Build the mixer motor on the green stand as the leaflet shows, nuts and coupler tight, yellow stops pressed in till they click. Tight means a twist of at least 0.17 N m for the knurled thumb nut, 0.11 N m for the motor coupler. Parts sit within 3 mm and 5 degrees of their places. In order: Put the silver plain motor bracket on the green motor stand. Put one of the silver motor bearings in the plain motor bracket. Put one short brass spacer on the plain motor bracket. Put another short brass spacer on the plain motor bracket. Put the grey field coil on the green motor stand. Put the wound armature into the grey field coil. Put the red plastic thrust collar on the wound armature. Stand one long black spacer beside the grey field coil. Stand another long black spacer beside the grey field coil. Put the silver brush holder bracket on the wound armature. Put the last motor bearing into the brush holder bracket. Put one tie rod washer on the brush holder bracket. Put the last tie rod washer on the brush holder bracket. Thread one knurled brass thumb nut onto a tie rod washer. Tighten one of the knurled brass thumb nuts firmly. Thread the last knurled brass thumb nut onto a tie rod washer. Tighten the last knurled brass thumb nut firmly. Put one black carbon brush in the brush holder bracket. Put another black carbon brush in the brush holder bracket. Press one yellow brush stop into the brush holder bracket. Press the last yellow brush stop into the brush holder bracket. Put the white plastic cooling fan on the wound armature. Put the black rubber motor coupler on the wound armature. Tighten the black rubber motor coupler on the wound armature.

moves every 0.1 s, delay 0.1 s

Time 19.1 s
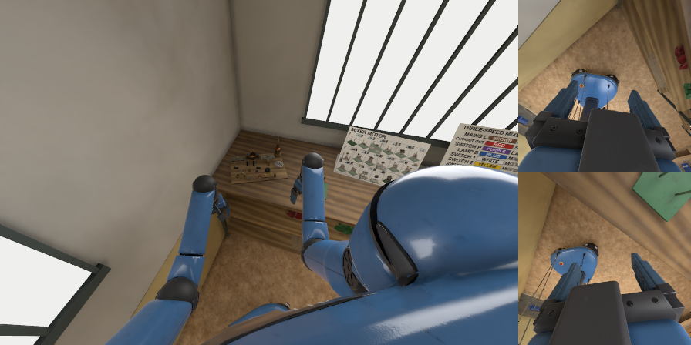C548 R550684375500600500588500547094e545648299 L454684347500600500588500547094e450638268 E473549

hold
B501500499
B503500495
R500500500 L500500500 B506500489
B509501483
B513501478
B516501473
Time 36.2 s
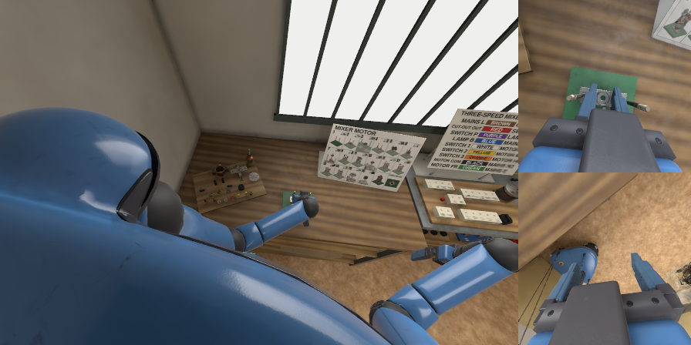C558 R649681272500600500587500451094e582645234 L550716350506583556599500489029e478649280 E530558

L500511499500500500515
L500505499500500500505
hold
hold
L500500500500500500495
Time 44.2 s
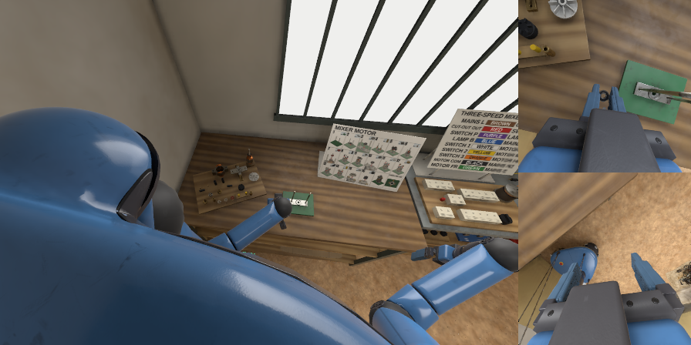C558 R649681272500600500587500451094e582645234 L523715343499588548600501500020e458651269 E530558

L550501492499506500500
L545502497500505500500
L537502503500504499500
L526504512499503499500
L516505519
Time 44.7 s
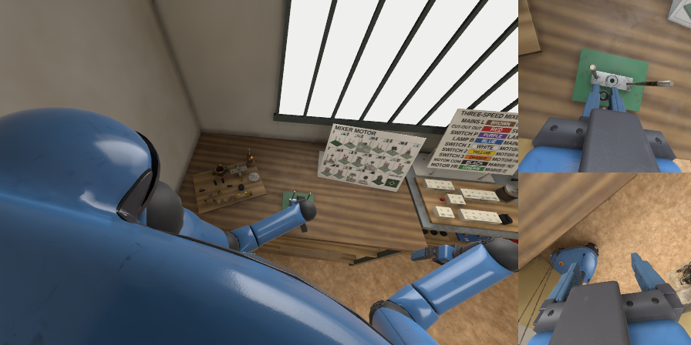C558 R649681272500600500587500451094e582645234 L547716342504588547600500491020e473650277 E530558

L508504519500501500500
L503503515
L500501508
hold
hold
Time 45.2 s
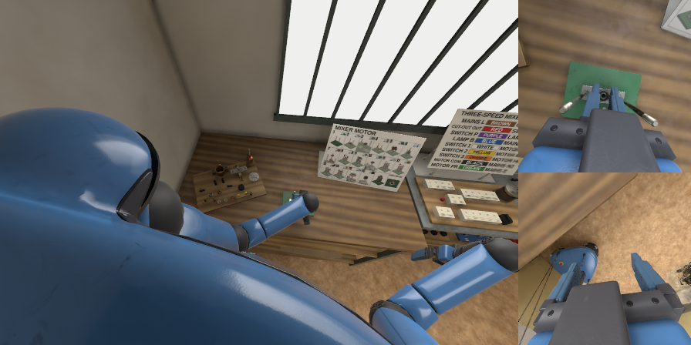C558 R649681271500600500587500451094e582645234 L550718350504588547600500490020e480648282 E530558

hold
hold
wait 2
L500504500500501500500
L500507499
L500507499
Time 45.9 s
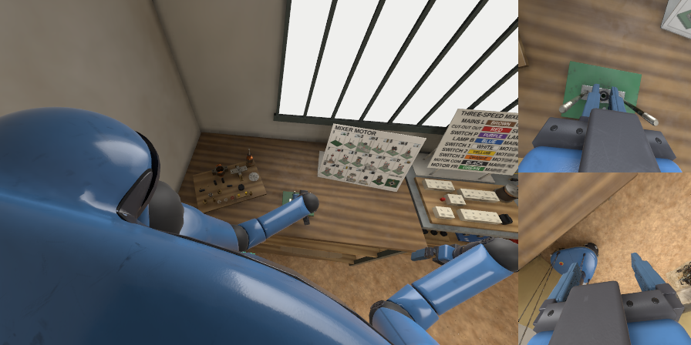C558 R649681272500600500587500451094e582645234 L550719350505588547599500490020e480648282 E530558

L500505500
L500503500
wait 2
L500501500500500500514
L500501500500500500507
hold
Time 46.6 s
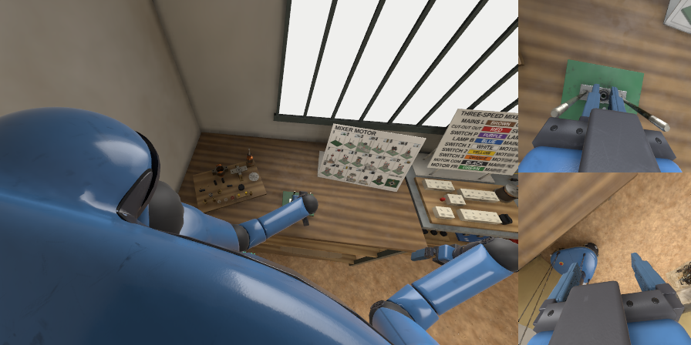C558 R649681272500600500587500451094e582645234 L550721350505588547599500489020e481648283 E530558

hold
hold
hold
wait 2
L498498490
L496496479500499500500
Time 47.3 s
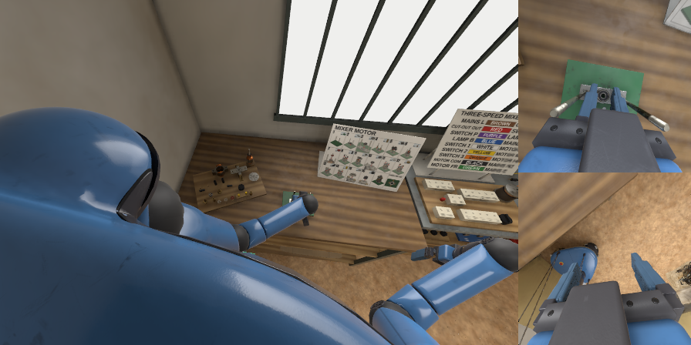C558 R649681272500600500587500451094e582645234 L550721350505588547599500489027e481648283 E530558

L494493474500495500500
L490491474500490500500
L482491481501485500500
L475492491501482500500
L472493502501481500500
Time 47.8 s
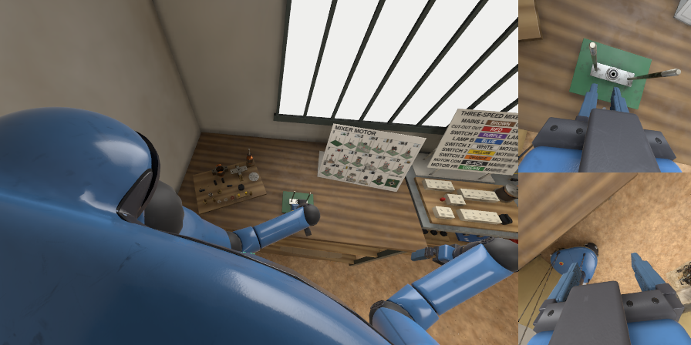C558 R649681272500600500587500451094e582645234 L545717338498588548600500503027e475650277 E530558

L471493511501482500503
L472493516501482501500
L473494518501481501500
L475493518501481501496
L475493518501482501495
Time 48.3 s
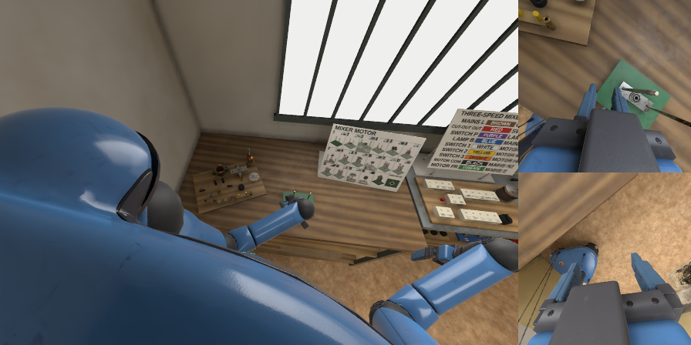C558 R649681272500600500587500451094e582645234 L530713343481587546592500538030e472650277 E530558

L474494518502482501500
L472495516501481501500
L471496514501481501500
L471497513501482501500
L471499511501482501500
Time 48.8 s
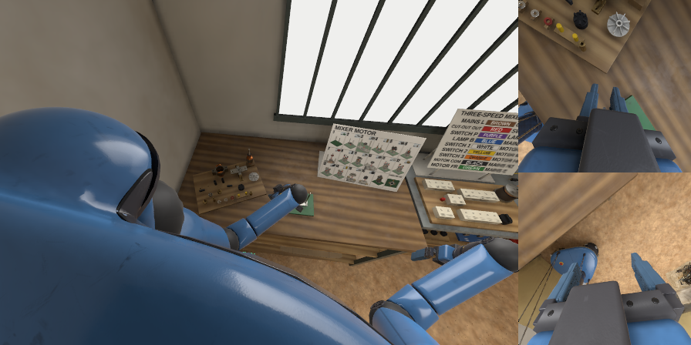C558 R649681272500600500587500451094e582645234 L515710352465586537573500568025e473650280 E530558

L470501510501481501500
L470503509501482501500
L470504507501482502500
L471504506501482502500
L473505506500484501500
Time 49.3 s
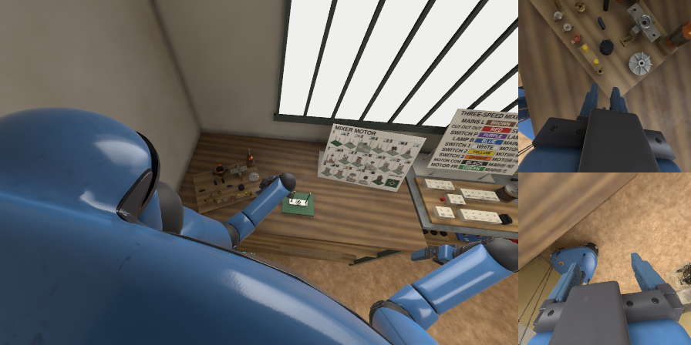C558 R649681272500600500587500451094e582645234 L498711357453585524545500589025e473649284 E530558

L479504505500488501500
L486503503500492501500
L493501501500496500500
hold
hold
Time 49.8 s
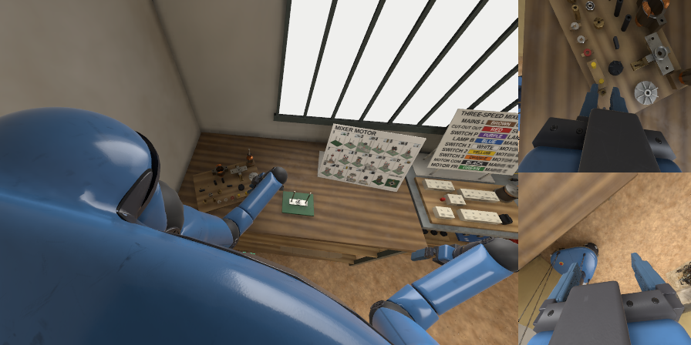C558 R649681272500600500587500451094e582645234 L488713359448584514526500596025e473649287 E530558

L500500499
hold
hold
hold
L500506500
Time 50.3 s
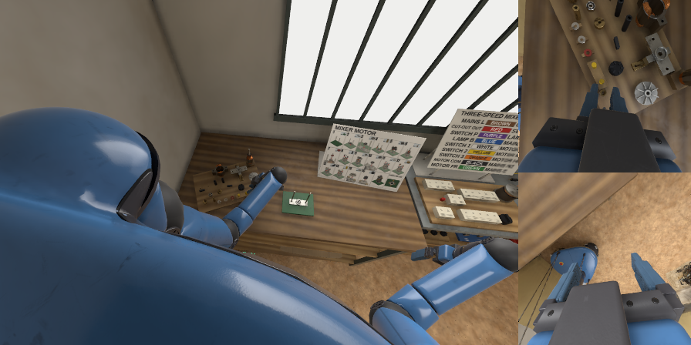C558 R649681272500600500587500451094e582645234 L488713359448584514526500596025e472649287 E530558

L500513500501500501500
L500516500
L500515500
L500512500
L500509500
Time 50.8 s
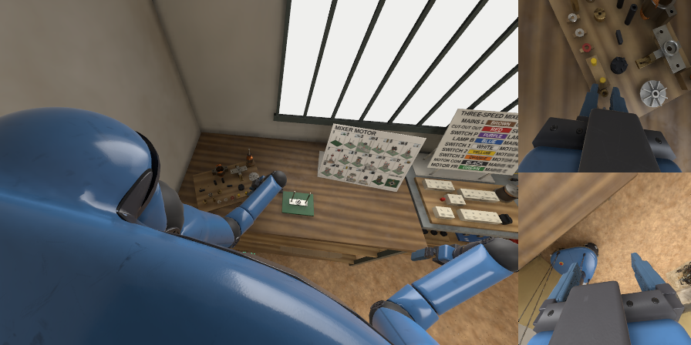C558 R649681272500600500587500451094e582645234 L488721359447583515526500596025e473648288 E530558

hold
hold
L500500500500501499475
hold
L500500500500500500500
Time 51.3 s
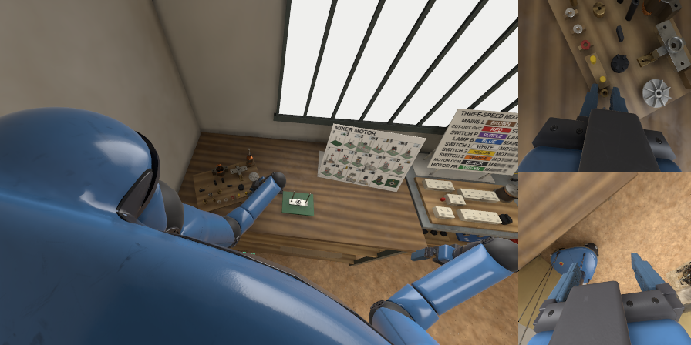C558 R649681272500600500587500451094e582645234 L488722359448584515527500596025e474648289 E530558

hold
hold
hold
L499498499
L499491499
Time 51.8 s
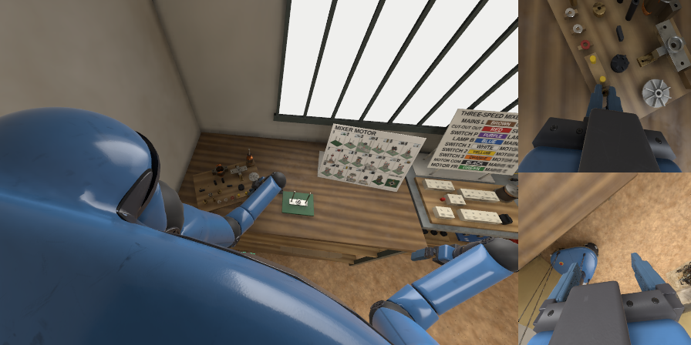C558 R649681272500600500587500451094e582645234 L488722359447584515527500596012e474648289 E530558

L500484500
L500483500
L500486500
L500492500
L500497500
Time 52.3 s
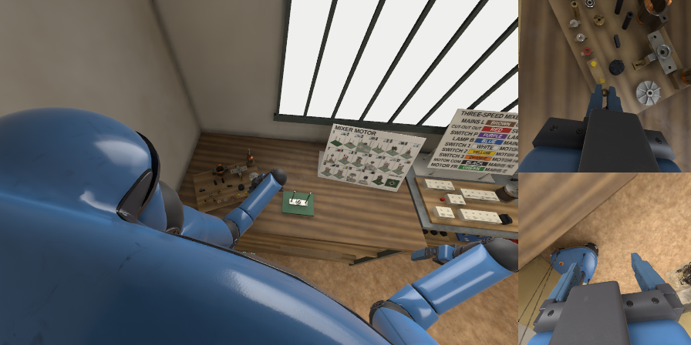C558 R649681272500600500587500451094e582645234 L488715359448584515527499596012e472649287 E530558

hold
hold
L505493499500502500500
L511485497500505500500
L521478495500510500500
L530473494500513500500
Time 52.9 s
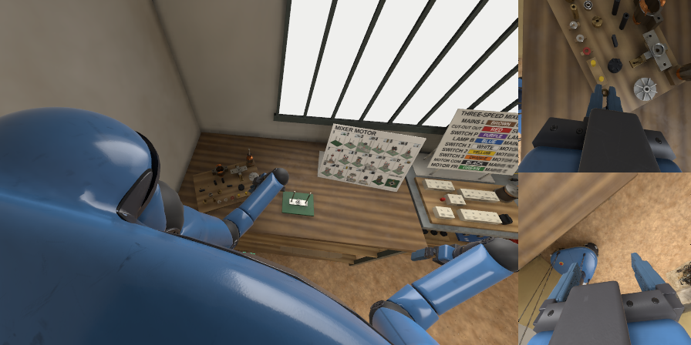C558 R649681272500600500587500451094e582645234 L490712358448584517530500595012e472649286 E530558

L537472493500515500500
L541474491500516500500
L544476491500516500500
L544478491499516500500
L544479491499516500500
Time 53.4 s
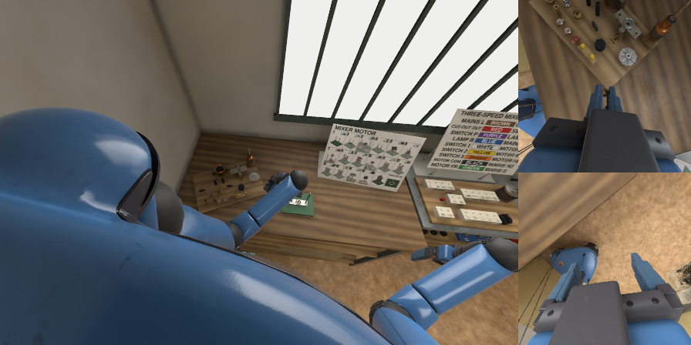C558 R649681272500600500587500451094e582645234 L511697354455584531556499583012e476649284 E530558

L543479491500516500500
L538481492500514500500
L534485493500512500500
L528493494500511500500
L522500495500509500500
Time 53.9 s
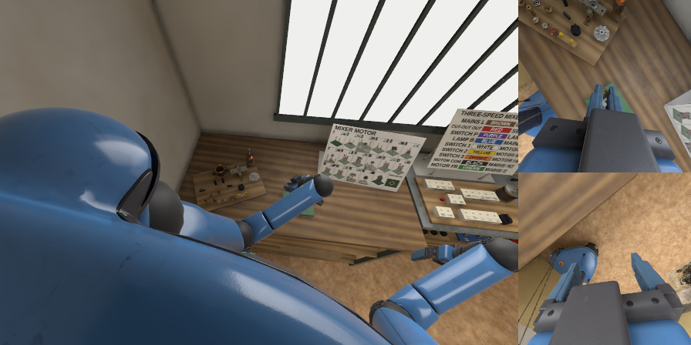C558 R649681272500600500587500451094e582645234 L533687350465584542577500564012e485647285 E530558

L514506497499506499500
L508508498499503499500
L502506499500501500500
hold
hold
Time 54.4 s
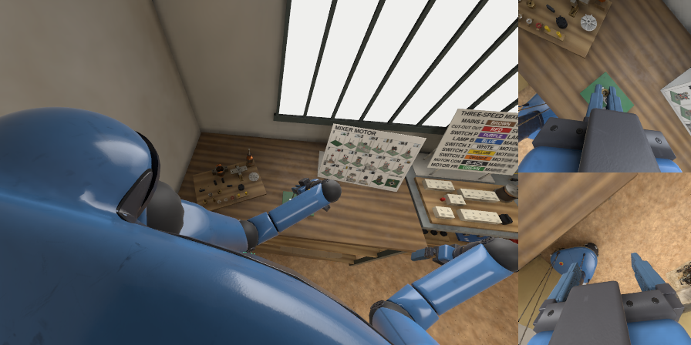C558 R649681272500600500587500451094e582645234 L540689348469584545583500556012e488646285 E530558

L500499500
hold
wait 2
L500503500
L500505500
L500506500
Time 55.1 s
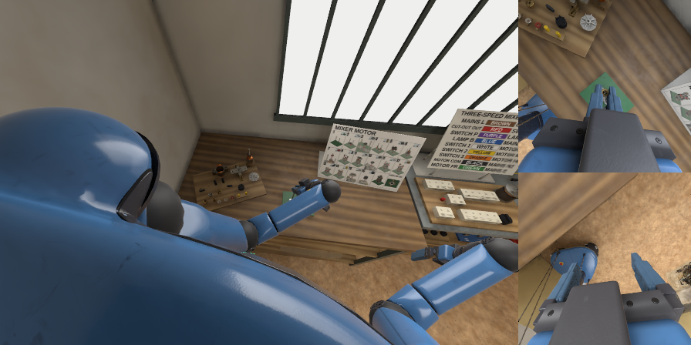C558 R649681272500600500587500451094e582645234 L540690349469584545583500556012e488646285 E530558

L500505500
hold
hold
L500500500
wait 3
L500508500
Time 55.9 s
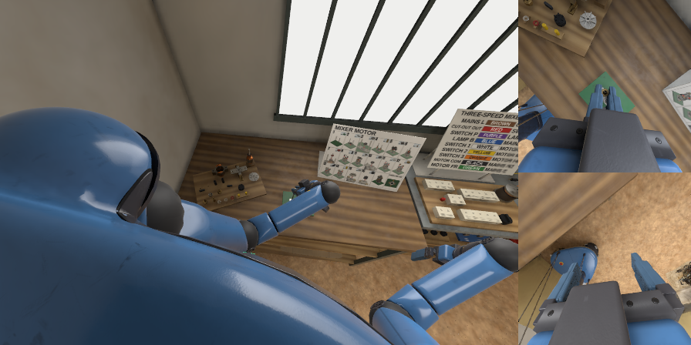C558 R649681272500600500587500451094e582645234 L540692349469584545583500556012e488646285 E530558

L500517500
L500522500
L500523500
L500524500
L500525500
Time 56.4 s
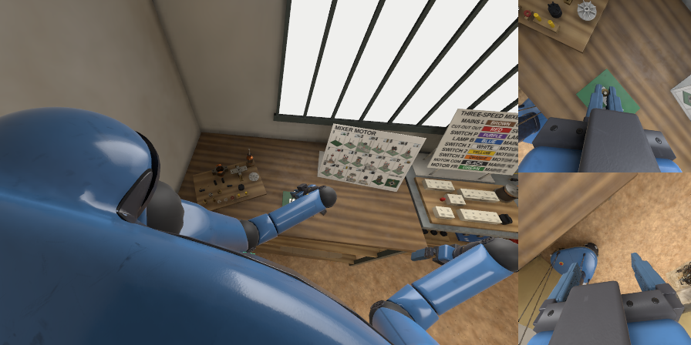C558 R649681272500600500587500451094e582645234 L540702349469584545583500556012e488646285 E530558

L500525500
L500525500
L500523500
L500520500
L500515500
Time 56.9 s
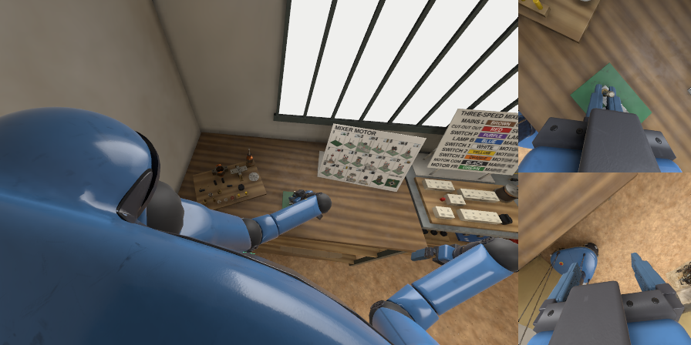C558 R649681272500600500587500451094e582645234 L540716349469584545583500556012e490645286 E530558

L500510500500500499515
L500505500500500499510
hold
hold
hold
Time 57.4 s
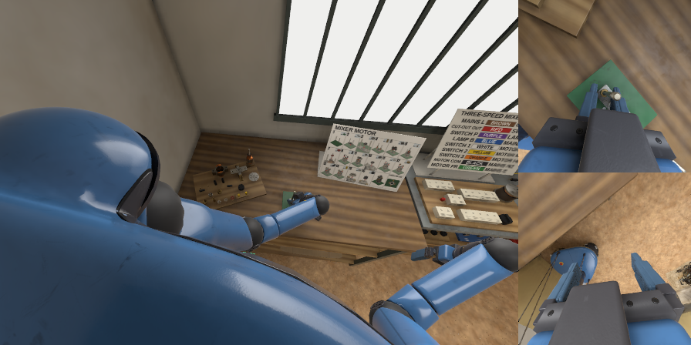C558 R649681272500600500587500451094e582645234 L540720349470584545583500556027e491644287 E530558

hold
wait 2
L503490495
L506480489
L508475485
L507474484
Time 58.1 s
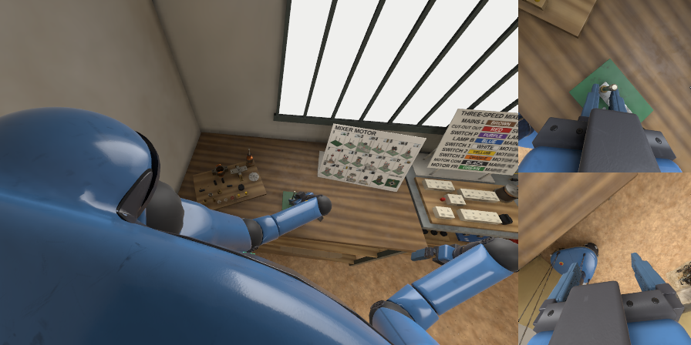C558 R649681271500600500587500451094e582645234 L542715346470584545583499556022e491645285 E530558

L499476484500498500500
L487480484500495501500
L470488484500494501500
L456494485500493500504
L448499487500492500500
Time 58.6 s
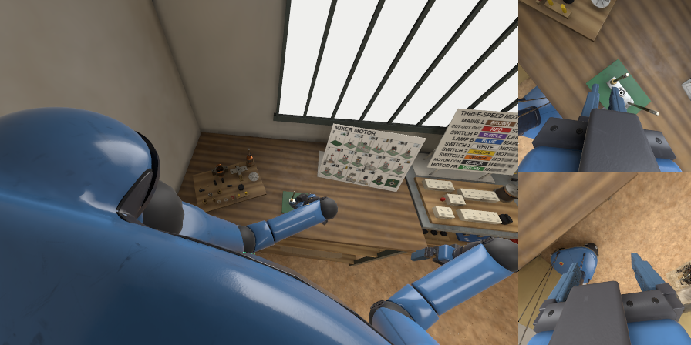C558 R649681272500600500587500451094e582645234 L537704338467584544580500561022e483648281 E530558

L445502490500491501500
L444504494500491501500
L445504497500492500505
L445505500500492500500
L445505502500491501500
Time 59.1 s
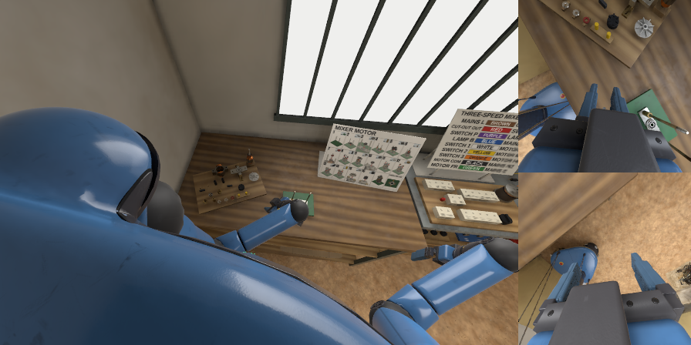C558 R649681272500600500587500451094e582645234 L508705333462584538569499572027e461651271 E530558

L445505505500491501500
L446505508500492501500
L447505511500492501503
L447504514501492501500
L448505517501492500495
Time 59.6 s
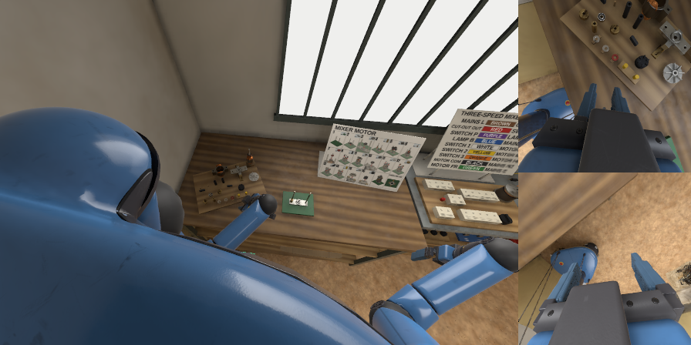C558 R649681272500600500587500451094e582645234 L478708336456584530557500582030e450650260 E530558

L450506518501492500500
L453506519500493501500
L457507519500493501505
L464507517501494501500
L471506513501496501500
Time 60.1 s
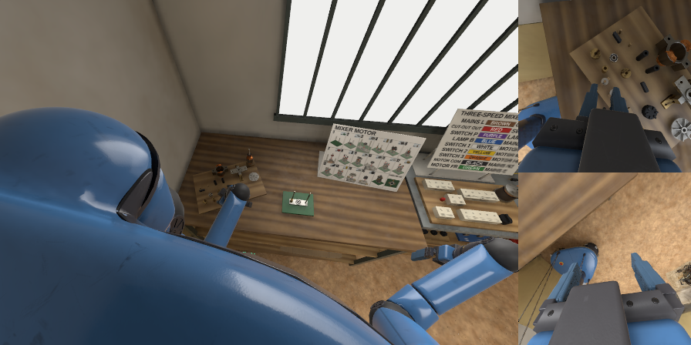C558 R649681272500600500587500451094e582645234 L451711345452584523544500590025e455650256 E530558

L479504510500497501500
L486503507500498500500
hold
L498500501
hold
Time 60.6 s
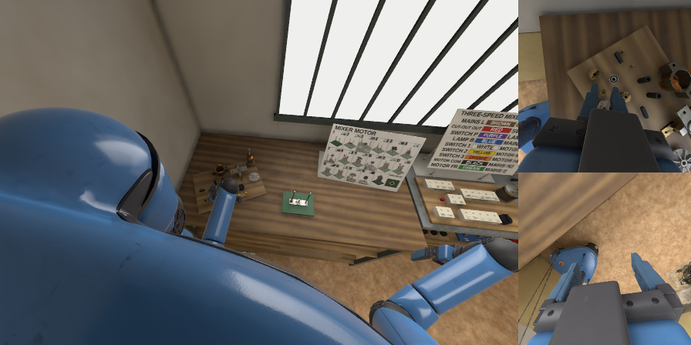C558 R649681272500600500587500451094e582645234 L441713349450584521539500592025e458650258 E530558

hold
hold
L500506501500500501500
L500513501
L500516501
L500515500
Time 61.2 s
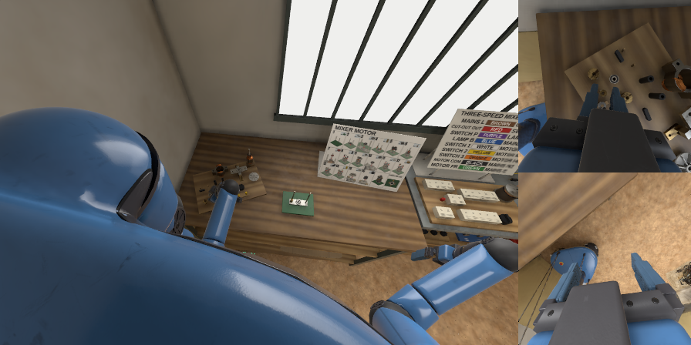C558 R649681272500600500587500451094e582645234 L441717349449584521539500592025e458651259 E530558

L500512500
L500509500
hold
hold
L500500500500500500475
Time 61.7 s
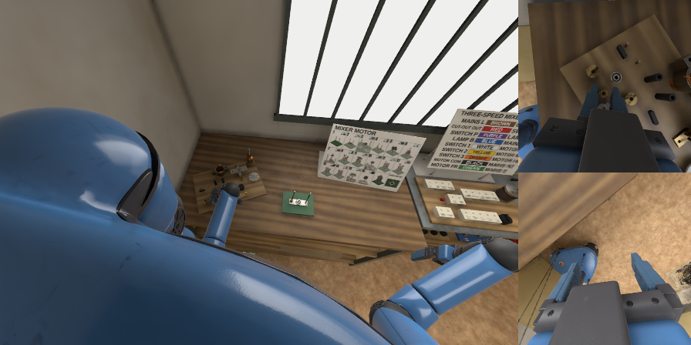C558 R649681272500600500587500451094e582645234 L441722349449584521539500592025e459651261 E530558

hold
hold
hold
hold
hold
L500498500
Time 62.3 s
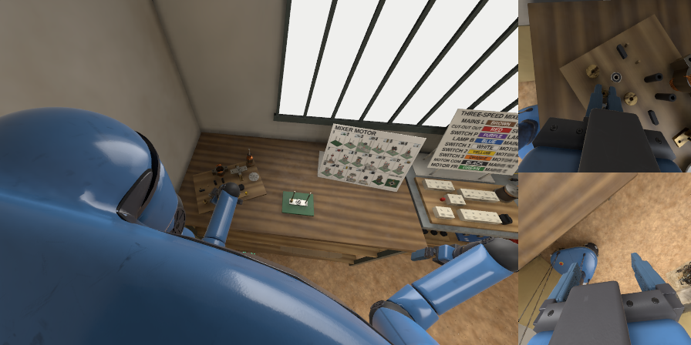C558 R649681272500600500587500451094e582645234 L441722349449584521539500592013e459651261 E530558

L500491500
L500484499
L500483499
L500486499
L500491500
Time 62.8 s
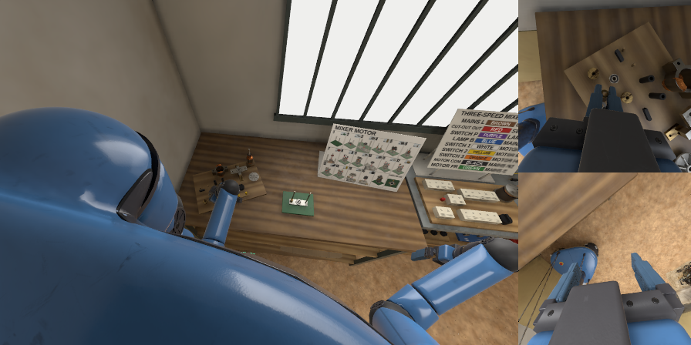C558 R649681272500600500587500451094e582645234 L441716349450584521539500592013e458651260 E530558

hold
hold
hold
L508498497500501500500
L518495493500502500500
L530492490500504500500
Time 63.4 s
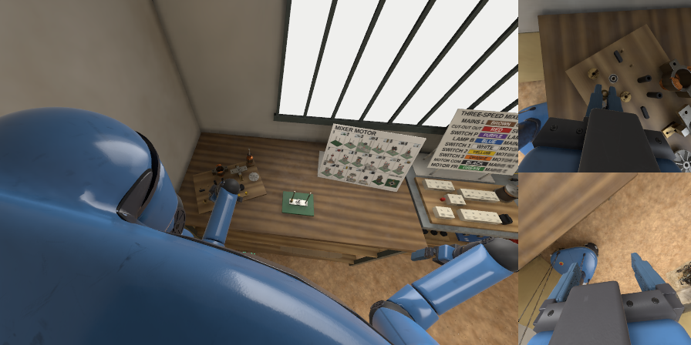C558 R649681272500600500587500451094e582645234 L442714349450584521540500592013e458651259 E530558

L540489489500506500500
L546487490500506500500
L548487492500506499500
L550486495500507499500
L551486497499507499500
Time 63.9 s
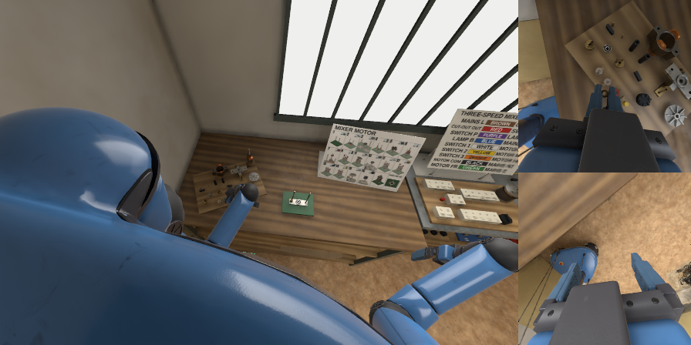C558 R649681272500600500587500451094e582645234 L464708344452583527549500587013e454650259 E530558

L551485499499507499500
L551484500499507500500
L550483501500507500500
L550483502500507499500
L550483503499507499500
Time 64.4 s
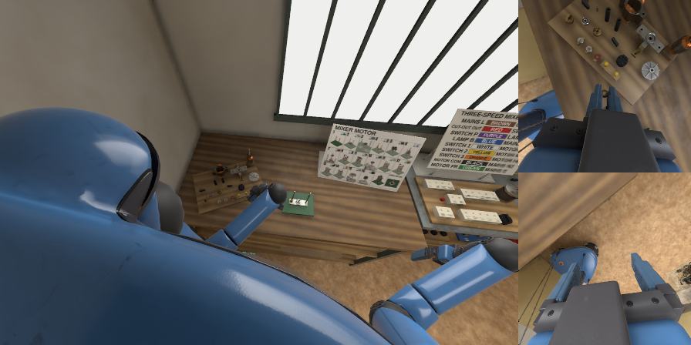C558 R649681272500600500587500451094e582645234 L492700344456583533560500580013e459651270 E530558

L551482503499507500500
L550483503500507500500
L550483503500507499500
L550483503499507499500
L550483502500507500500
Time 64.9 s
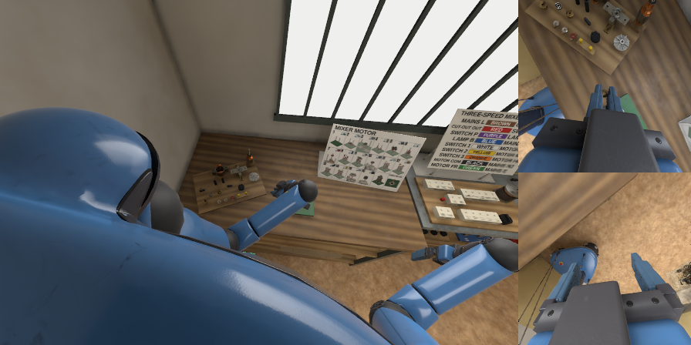C558 R649681272500600500587500451094e582645234 L519690345461584539570500571012e475650280 E530558

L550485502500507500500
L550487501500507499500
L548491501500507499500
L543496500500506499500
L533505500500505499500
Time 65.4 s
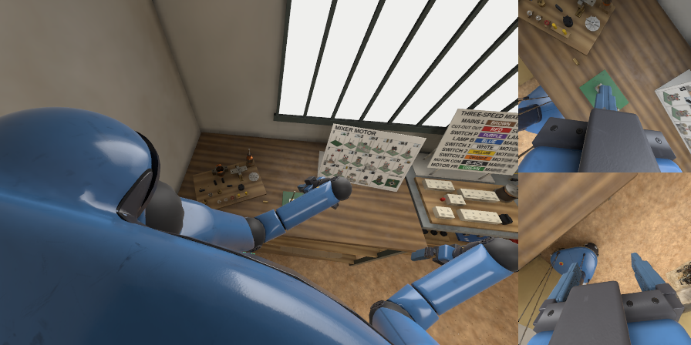C558 R649681272500600500587500451094e582645234 L547683347466584543579500561000e495643287 E530558

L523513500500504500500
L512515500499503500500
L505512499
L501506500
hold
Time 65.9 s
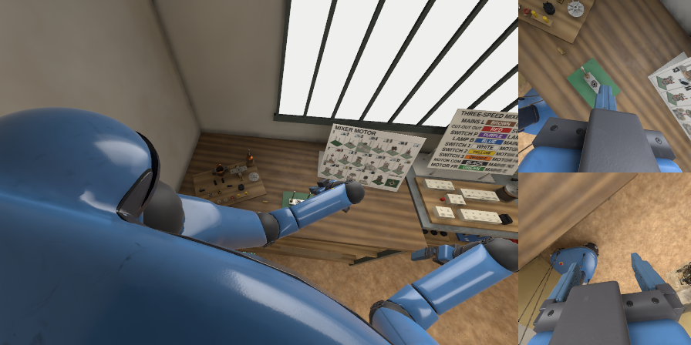C558 R649681272500600500587500451094e582645234 L558689347469584545583501556000e503638289 E530558

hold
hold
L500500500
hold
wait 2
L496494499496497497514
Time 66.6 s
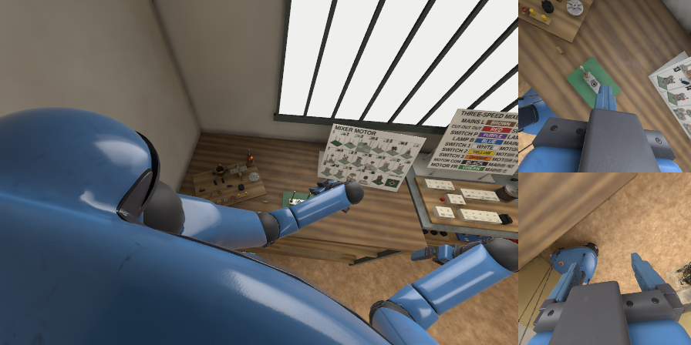C558 R649681272500600500587500451094e582645234 L558689347469584545583500556000e503638289 E530558

L490489498492494494508
L483491498490491492500
L478497499488490491503
L476502499488490490500
L476505499488490489500
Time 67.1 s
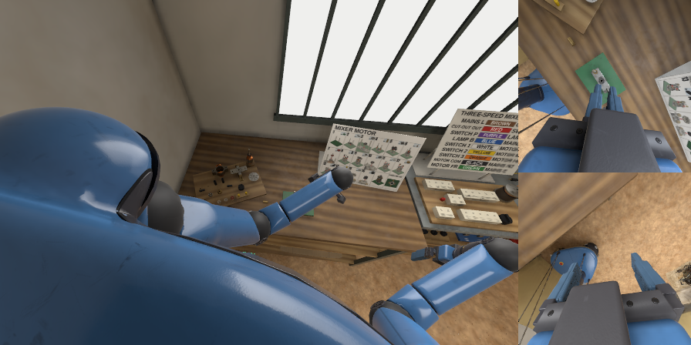C558 R649681272500600500587500451094e582645234 L550686346477594526574500567007e497641291 E530558

L477507499489489489506
L477508500489489488507
L478508500490490488500
L478509500490490488503
L479510500490490487500
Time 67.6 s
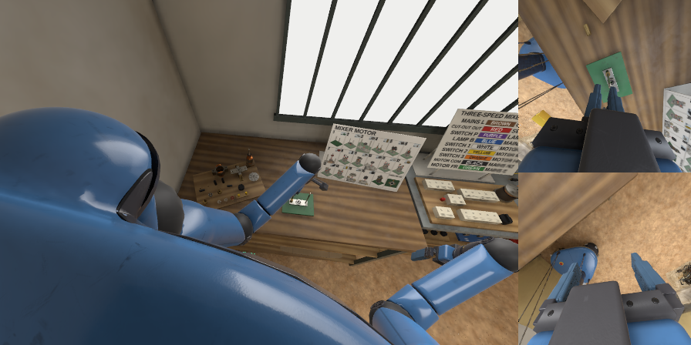C558 R649681272500600500587500451094e582645234 L538690346496600503559499580018e483646291 E530558

L479510500491490487504
L480510500492490487500
L480510500493489486500
L481510501493489486500
L481511501493490486500
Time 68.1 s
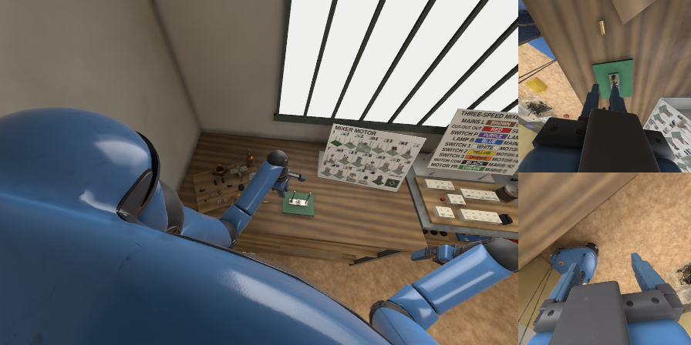C558 R649681272500600500587500451094e582645234 L527696346523597490542500591022e471649286 E530558

L481511502494490485500
L481512502495490485506
L482512502496490485500
L482513502496490485500
L483514502497490485500
